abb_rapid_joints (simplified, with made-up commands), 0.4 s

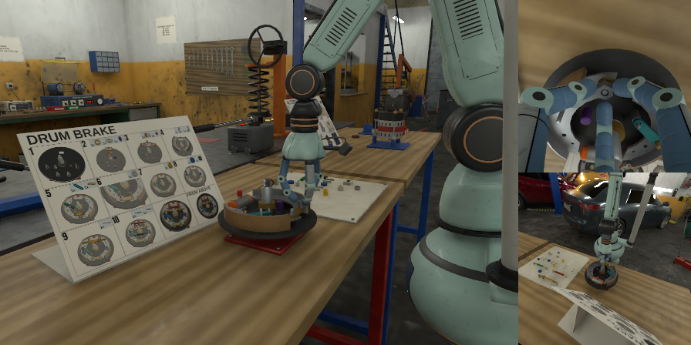R joints -12 4 135 -3 34 -58, 307 65 95, 0 0 -100, 31 95 0, 21, tips 0 -18 146, 16 9 147, -16 9 147. Torso joints 289. Base. Camera -9 787 355, 49 -83 -25, -86 -51 -1
MoveAbsJ [-11.9,3.7,134.8,-2.9,34.5,-57.8], v10, fine, tool0;
g_MoveTo 20.5;
Set_thumb [0.0,-18.4,146.3];
Set_index [15.7,9.1,146.7];
Set_middle [-15.9,9.0,146.6];
Set_torso [289.0];
Set_base [0.0,0.0,0.0];

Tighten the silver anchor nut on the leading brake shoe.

MoveAbsJ [-12.0,4.1,134.8,-3.2,34.2,-111.4], v10, fine, tool0;
Set_thumb [0.0,-17.8,146.5];
Set_index [16.1,9.2,146.8];
Set_middle [-16.1,9.2,146.8];
Set_base [0.1,0.0,0.0];
